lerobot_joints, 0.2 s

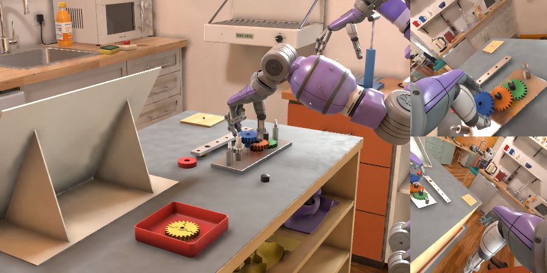R joints 156 17 -80 126 -87 99 -71, 353 38 215, 0 0 -100, 100 0 0, 96, tips 15 -12 123, 21 106 124, 4 106 125, -13 107 122. L joints 69 68 -13 88 83 -80 -20, 532 431 73, 0 0 -100, -90 43 0, 57, tips 16 -6 124, 24 -78 125, 6 -77 125, -10 -43 56. Torso joints 353. Base. Camera 208 1703 489, 31 -90 -31, -95 -32 -1
{"right_j1.pos": 155.5, "right_j2.pos": 16.5, "right_j3.pos": -79.7, "right_j4.pos": 126.0, "right_j5.pos": -86.9, "right_j6.pos": 99.4, "right_j7.pos": -70.5, "right_grip.pos": 100, "right_thumb_x.pos": 14.9, "right_thumb_y.pos": -12.0, "right_thumb_z.pos": 123.1, "right_index_x.pos": 21.1, "right_index_y.pos": 105.6, "right_index_z.pos": 124.2, "right_middle_x.pos": 3.9, "right_middle_y.pos": 106.3, "right_middle_z.pos": 125.3, "right_ring_x.pos": -12.5, "right_ring_y.pos": 106.7, "right_ring_z.pos": 121.6, "left_j1.pos": 69.4, "left_j2.pos": 67.9, "left_j3.pos": -13.1, "left_j4.pos": 88.2, "left_j5.pos": 83.3, "left_j6.pos": -80.0, "left_j7.pos": -20.0, "left_grip.pos": 59, "left_thumb_x.pos": 15.5, "left_thumb_y.pos": -5.9, "left_thumb_z.pos": 124.4, "left_index_x.pos": 23.7, "left_index_y.pos": -78.0, "left_index_z.pos": 125.2, "left_middle_x.pos": 6.2, "left_middle_y.pos": -77.1, "left_middle_z.pos": 125.3, "left_ring_x.pos": -9.9, "left_ring_y.pos": -42.7, "left_ring_z.pos": 55.7, "t1.pos": 353.2, "forward.pos": 0.0, "left.pos": 0.0, "turn_left.pos": 0.0}

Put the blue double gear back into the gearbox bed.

{"right_j1.pos": 155.5, "right_j2.pos": 16.5, "right_j3.pos": -79.7, "right_j4.pos": 126.0, "right_j5.pos": -86.9, "right_j6.pos": 99.4, "right_j7.pos": -70.5, "right_grip.pos": 100, "right_thumb_x.pos": 14.9, "right_thumb_y.pos": -12.0, "right_thumb_z.pos": 123.1, "right_index_x.pos": 21.1, "right_index_y.pos": 105.6, "right_index_z.pos": 124.2, "right_middle_x.pos": 3.9, "right_middle_y.pos": 106.3, "right_middle_z.pos": 125.3, "right_ring_x.pos": -12.6, "right_ring_y.pos": 106.7, "right_ring_z.pos": 121.6, "left_j1.pos": 68.4, "left_j2.pos": 67.9, "left_j3.pos": -12.9, "left_j4.pos": 88.3, "left_j5.pos": 83.3, "left_j6.pos": -79.3, "left_j7.pos": -20.2, "left_grip.pos": 44, "left_thumb_x.pos": 16.2, "left_thumb_y.pos": -20.7, "left_thumb_z.pos": 123.6, "left_index_x.pos": 22.8, "left_index_y.pos": -71.2, "left_index_z.pos": 124.4, "left_middle_x.pos": 6.3, "left_middle_y.pos": -68.0, "left_middle_z.pos": 123.3, "left_ring_x.pos": -9.9, "left_ring_y.pos": -42.8, "left_ring_z.pos": 55.6, "t1.pos": 353.2, "forward.pos": 0.0, "left.pos": 0.0, "turn_left.pos": 0.0}
